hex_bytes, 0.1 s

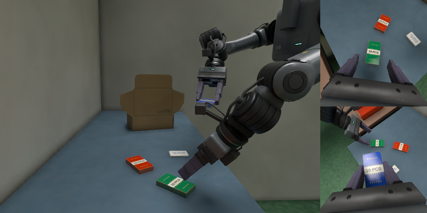R 165 99 685, -25 80 -54, -91 0 42, 53. L 93 243 483, -50 78 39, 61 -1 79, 81. Base. Camera 325, 0 18 98, 100 -3 0

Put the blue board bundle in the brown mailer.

8388827357B57FE8647A7800800800800800800236800800800
